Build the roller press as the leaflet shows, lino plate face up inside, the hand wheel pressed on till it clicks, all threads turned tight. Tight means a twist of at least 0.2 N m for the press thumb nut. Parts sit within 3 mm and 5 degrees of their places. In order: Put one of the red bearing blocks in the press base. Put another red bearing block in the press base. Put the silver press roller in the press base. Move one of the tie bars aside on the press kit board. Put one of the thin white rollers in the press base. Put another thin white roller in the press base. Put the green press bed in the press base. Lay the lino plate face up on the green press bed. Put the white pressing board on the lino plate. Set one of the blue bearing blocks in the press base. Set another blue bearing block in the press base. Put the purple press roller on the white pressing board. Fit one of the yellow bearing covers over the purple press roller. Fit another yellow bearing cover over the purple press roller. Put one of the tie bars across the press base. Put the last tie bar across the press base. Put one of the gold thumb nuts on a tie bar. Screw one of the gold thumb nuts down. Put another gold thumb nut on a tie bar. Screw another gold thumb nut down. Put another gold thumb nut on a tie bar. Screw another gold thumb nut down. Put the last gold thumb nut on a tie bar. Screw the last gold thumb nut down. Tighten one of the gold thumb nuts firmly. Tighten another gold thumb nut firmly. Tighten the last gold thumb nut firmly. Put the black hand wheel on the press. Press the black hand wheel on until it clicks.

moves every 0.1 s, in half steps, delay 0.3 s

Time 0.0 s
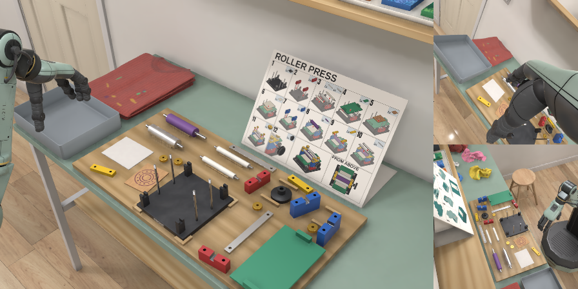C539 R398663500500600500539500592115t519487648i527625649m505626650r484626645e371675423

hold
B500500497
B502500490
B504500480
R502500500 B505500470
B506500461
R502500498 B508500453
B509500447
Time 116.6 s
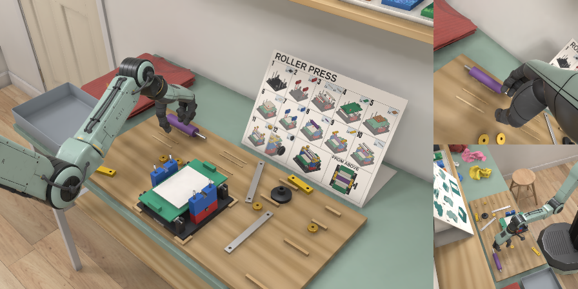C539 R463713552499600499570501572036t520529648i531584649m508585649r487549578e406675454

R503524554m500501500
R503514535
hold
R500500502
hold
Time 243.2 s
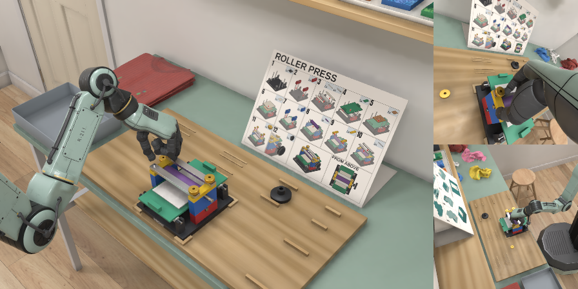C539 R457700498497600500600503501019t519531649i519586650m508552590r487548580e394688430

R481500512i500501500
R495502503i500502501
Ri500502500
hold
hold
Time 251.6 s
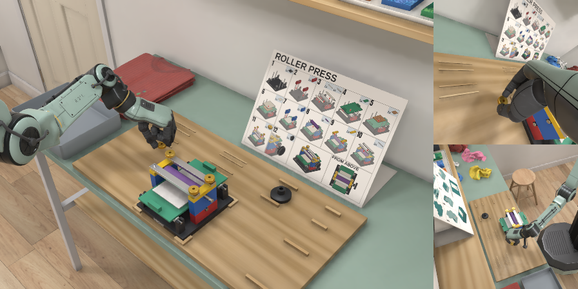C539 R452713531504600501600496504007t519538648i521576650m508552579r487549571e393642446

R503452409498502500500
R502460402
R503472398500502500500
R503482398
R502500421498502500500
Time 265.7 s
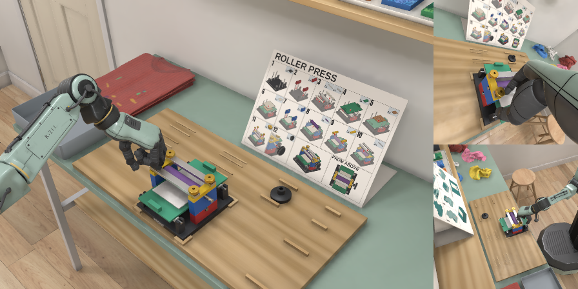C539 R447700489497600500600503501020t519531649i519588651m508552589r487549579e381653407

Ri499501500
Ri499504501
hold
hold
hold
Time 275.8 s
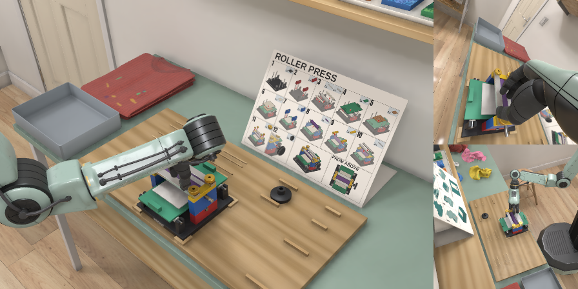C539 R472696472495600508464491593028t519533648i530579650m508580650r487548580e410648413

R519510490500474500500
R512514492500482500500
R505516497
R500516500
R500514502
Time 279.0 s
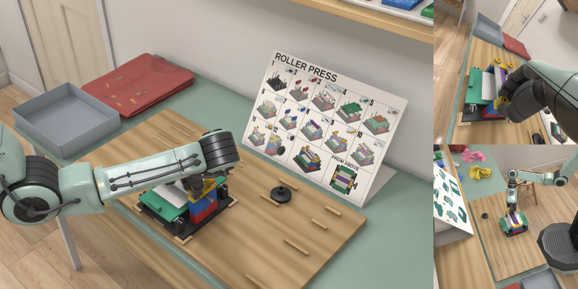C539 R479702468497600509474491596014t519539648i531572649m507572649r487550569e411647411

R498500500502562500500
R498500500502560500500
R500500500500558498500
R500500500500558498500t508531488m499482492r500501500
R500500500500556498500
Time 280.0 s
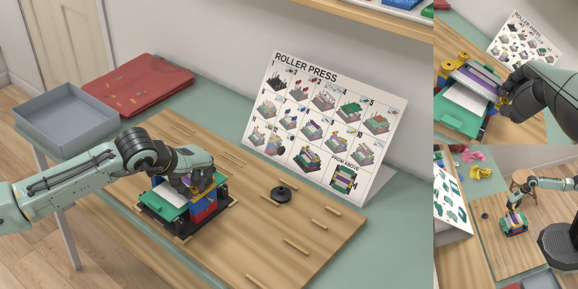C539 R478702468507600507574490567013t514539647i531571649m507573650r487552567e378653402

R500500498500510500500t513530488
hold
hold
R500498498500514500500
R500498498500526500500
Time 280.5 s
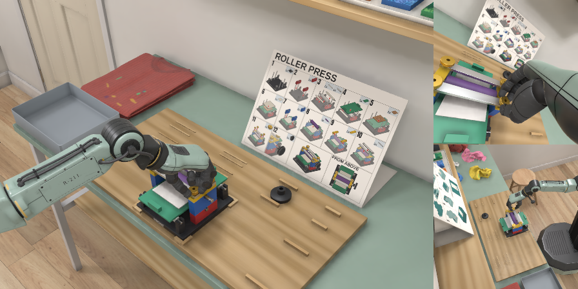C539 R478702468509600505588490546013t514540647i531570649m507573650r487552567e376653401

R500500498500530500500t514530488m500481490
R500500498500528500500
R500498498500518500500
hold
hold
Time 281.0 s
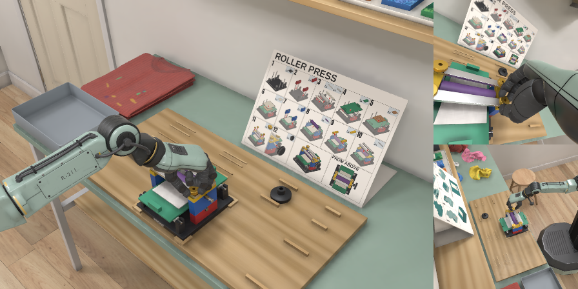C539 R478702468510599504594490532013t515540647i531571649m507573650r487552567e377653401

R500498498500502500500t511523492i498490496m499486493
Rt504508498i499497499m500495498
Rt500499500i500501500m501500500
Rm500501500
Rt501499500i499501500
R500500498t501500500m500500499
Rt501498500i500502500m500502500
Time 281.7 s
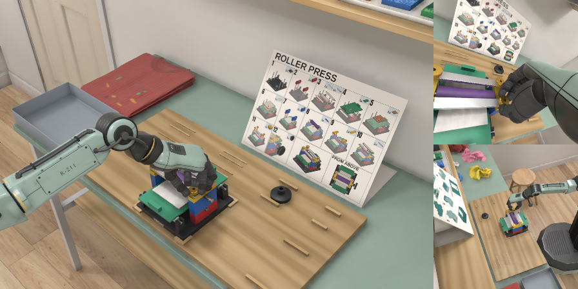C539 R478701468510599503596490525015t515538648i531572649m508574650r487552567e377653401

Rt502496500i500505500m500506500r500499504
Rt503495501i500507500m500505500r500499506
Rt503497501r500499506
R500496500i500502501r500499506
R500480502500496502500m500499500r500499506
R502466502500488502500i500499500r500498505
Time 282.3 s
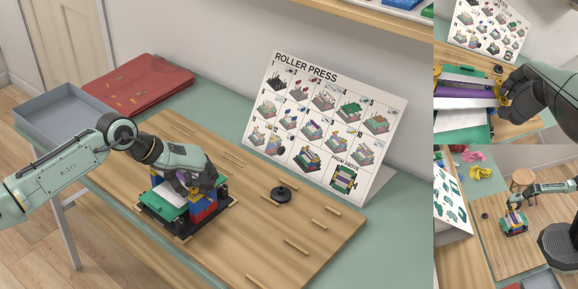C539 R478701468510599503596490524026t517533648i531578649m508580650r487551571e377653401

R503476503500472500500
R505492505500458500500
R507500506500452500500
R509500506500450500500
R509500506500450500500
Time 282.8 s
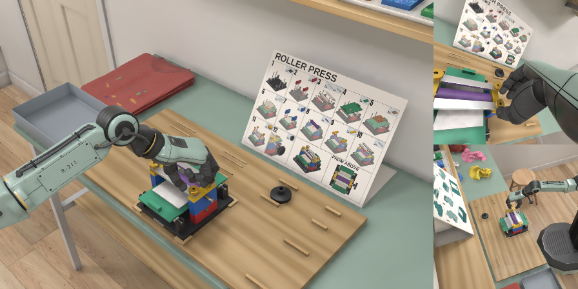C539 R478697469509600504593490535028t519532649i531580650m508579650r487548579e378653401

R509500506502450500500
R509500506502446502500
R511500506500444502500
R510500508500438500500
R510500508500434500500
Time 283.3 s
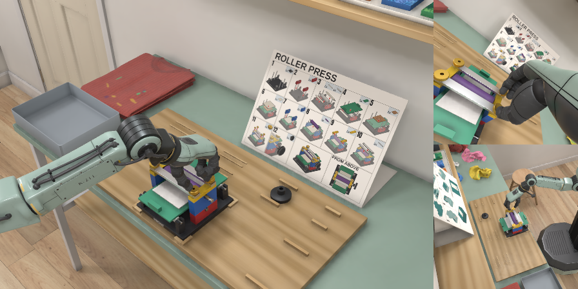C539 R480697471507600507567490573028t519532649i531580650m508579650r487548579e383653404

R512500509500430502500
R512500511500428502500
R512500511500428502500
R512500511500428502500
R512498511500428502500
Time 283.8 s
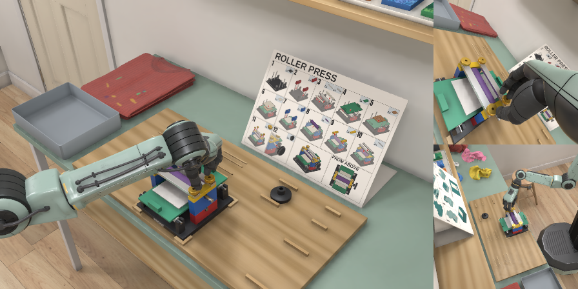C539 R483696473501600510507490599028t519532649i531580650m508579650r487548579e407649411

R510498510498430502500
R510500510498434502500
R510500508498440502500
R509500508498444500500
R507506508498452500500
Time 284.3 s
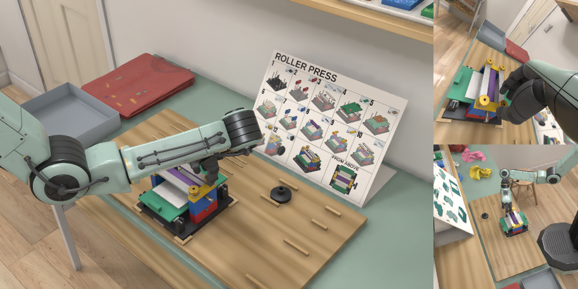C539 R486696476495599509449490585028t519532649i531580650m508579650r487548579e428639419

R505514507498462500500
R503520503500478500500
R502522502500492500500
R500516500
hold
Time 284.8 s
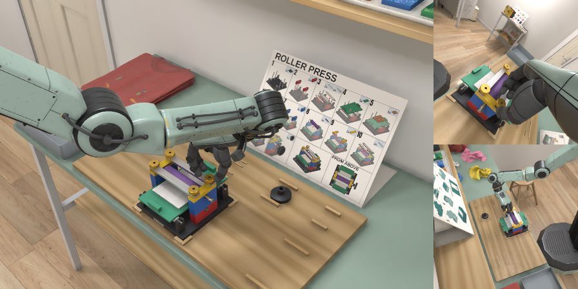C539 R488698478492600505415490551028t519532649i531580650m508579650r487548579e446622431

hold
Rt500502500i500499500m500499500
Rt500505500i500496500m500495500
Rt500505500
Rt500505500i500496500m500495500
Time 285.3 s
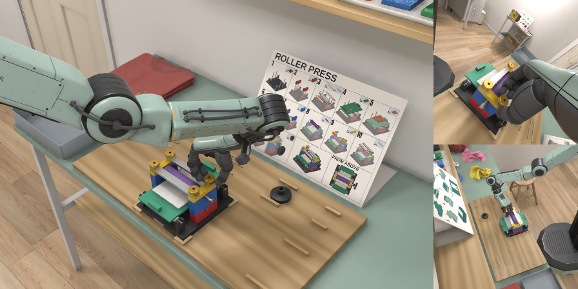C539 R488702478491600505413490548028t519532649i531580650m508579650r487548579e449619432

Rt500505500i500496500m500495500
Rt500499500i500496500m500495500
Ri500498500m500500499
Rt501514496i499496498m500495497r500500499
Rt503528491i498490497m500489495r500500497
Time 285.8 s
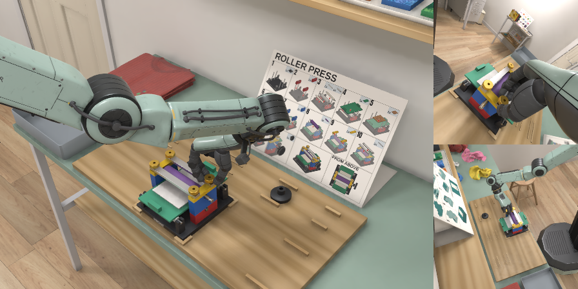C539 R488701478491600505413490548018t519537649i531575650m508574650r487548579e448619432

Rt505537485i497485494m499484493r500500496
Rt504535486m499484493
Ri497484494m499483493r500500497
R498500502500502500500r500500497
R498500500500512500500r500500497
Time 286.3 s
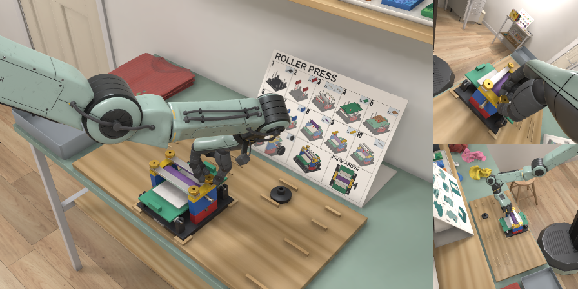C539 R489702478491600505413490548014t519540648i531573650m507573649r487548576e448619432

R498500500500524500500r500501497
R498500500500538500500r500501497
R498500500500548500500
R498500500500554500500r500501497
R498500500500560500500
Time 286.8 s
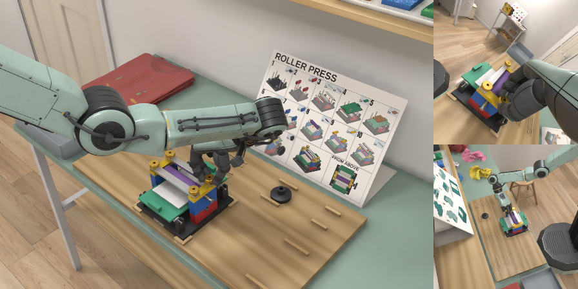C539 R488702478492600506420490559013t519540649i531572649m507572650r487549571e445623430

R498500500500562500500
R498500500500560500500r500502499
R498500500502560498500
R498500500502562498500
R498500500500562500500
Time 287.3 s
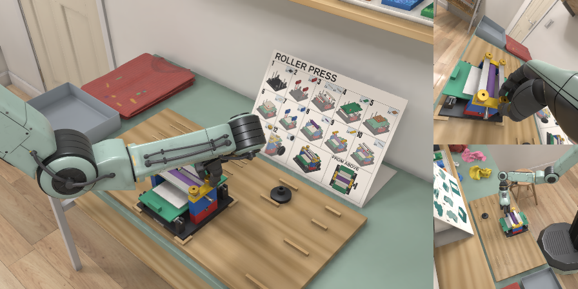C539 R488702477496600508461491592013t518540648i531572649m507572650r487550568e428638419

R498500502500560500500
R498500502500560498500
R498500502500560498500
R498500502500560498500
R500500502500558498500t508534486m500483492
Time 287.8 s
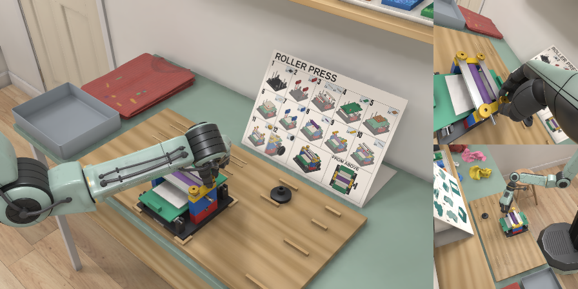C539 R488702477501600509517491598013t517540648i531572649m507573650r487552567e408648412

R500500500500556500500
R500500500500554500500
R500500500500552498500
R500498500500550498500t511534486m499481491
R500498500500550500500
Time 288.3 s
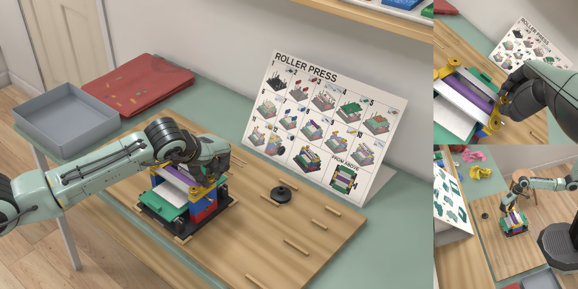C539 R487702478506600507566491575013t515540648i531572649m508574650r487552567e392652409

R502498498500546500500t514533486
R503498497500538500500
R503498497500526500500
hold
Rt515534486m498479490
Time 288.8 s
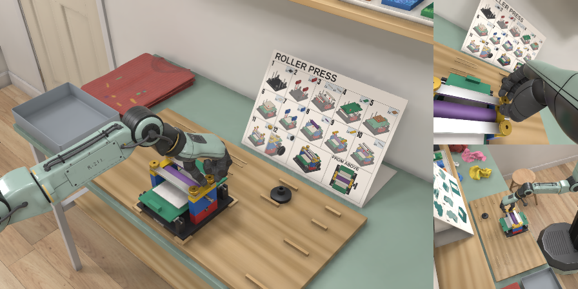C539 R487702478509600504591490540013t514540648i531571649m509574651r487552567e387653408

R501498496
hold
R503500497500508500500t516534485m499479489
R501500496500516502500
R500498498500526502500
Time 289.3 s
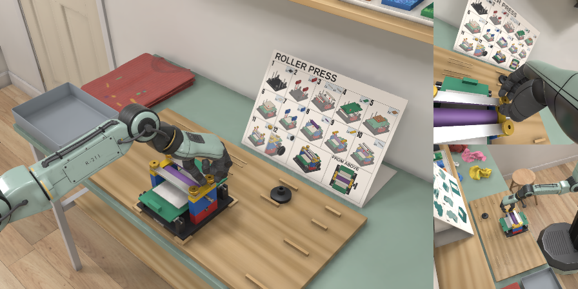C539 R487702478510599504594490533013t514540648i531571649m508575651r487552567e387653409

R502500498500536502500t517534485
R500500498500538502500
R500498498498530502500
R501498496498520502500t520535485m497477488
hold
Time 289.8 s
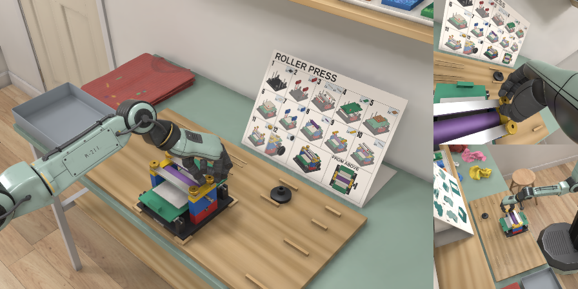C539 R487702478510599502599490513014t514540648i531571649m510576651r487552567e388652410

hold
Rt517534486i497487495m497478489
Rt510517495i498494498m498489495
Rt500499500i499500500m500499500
Ri500501500m500501500
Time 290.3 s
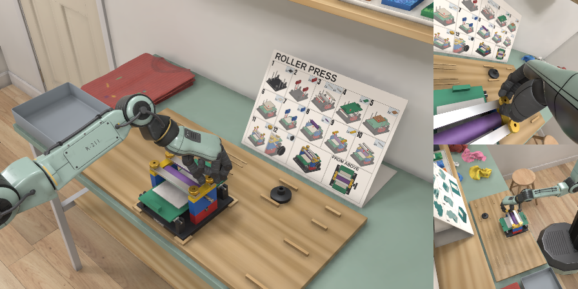C539 R487702478510599500599490503014t514540648i532571649m510576651r487552567e389652413

Rt500499500
Ri500500499m500502500
Rt500499500i500500499m500502500
Rt501495500i499504500m500505500r500499501
Rt504492500i499508500m499505499r500498506
Rt505495500i499509500m499502499r500497508
Ri499504500m499500499r500497508
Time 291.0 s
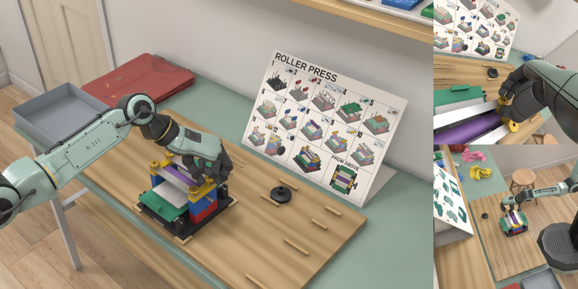C539 R487701478510600500600490502020t513537648i532574649m510578651r487552567e390652413

Ri500499501r500499506
Rm499499500r500500504
Rt501501500
hold
Rr500500501
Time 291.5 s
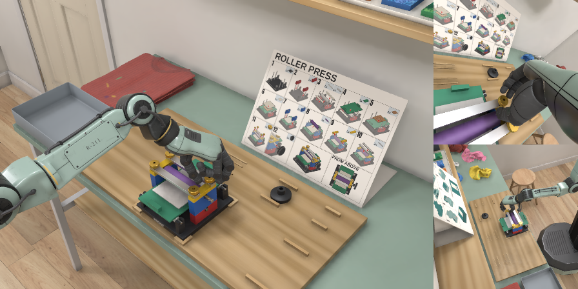C539 R487701478510600500600490502032t518531648i531582650m509581650r487548577e390652413

hold
Rt500499501i500499500m500499500
R500490502t501500500
R497472503500496500500t501505499i499497499m500497499r500500499
R487470512500480500500t500501500i499500500m500500499r499500500
R470484524500458500500r500500501
R460494534500442500500i500501500m500501500r500500501
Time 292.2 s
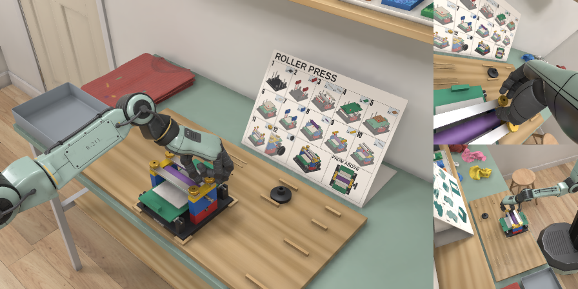C539 R487700478510600500600490502029t519532649i531580650m508580650r487548580e390652413

R457498538502436500500
R459500540502434500500
R458500542502434500500
R459500540502434502500
R459500540502434502500
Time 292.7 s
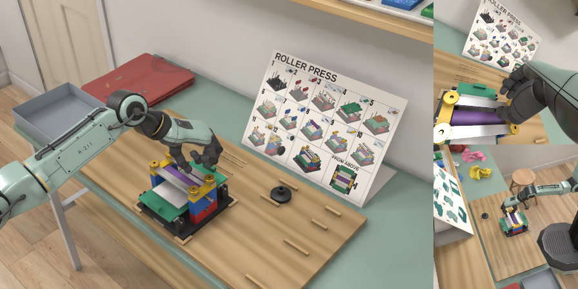C539 R479696485509600503591490541028t519532649i530579650m508580649r487548580e386653409

R459500540502436500500
R459500540502436500500
R464506535502444502500
R474516525502460502500
R487522514502478502500
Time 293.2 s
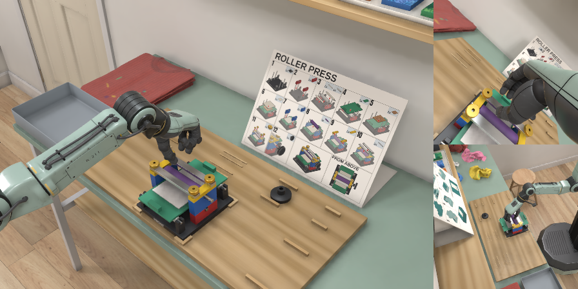C539 R468696496506600508550490586028t519532649i530579650m508580649r487548580e388652409

R495524505500492502500
R498516500
hold
R500502500
hold
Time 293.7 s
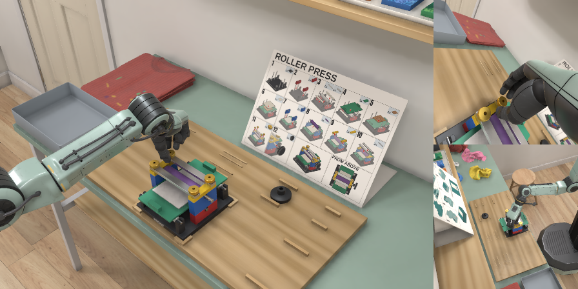C539 R462701502502600509521491597028t519532649i530580650m508580649r487548580e392652413

Rt500501500m500501500
Rt500504500i500497500m500497500
Rt500506500i500496500m500496500
Ri500496500
Rt500505500i500496500m500496500
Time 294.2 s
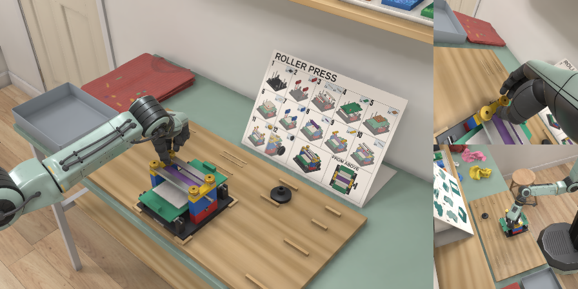C539 R462702502502600509521491597028t519533649i530579650m508580649r487548580e392652413

Rt500499499i500496500m500496500
Rt500502499i501500500m500501500
Rt501516496i499494498m500495498r500500498
Rt503529490i498488496m499489495r500500496
Rt504535486i497484494m499485493
Rm499485493r500500496
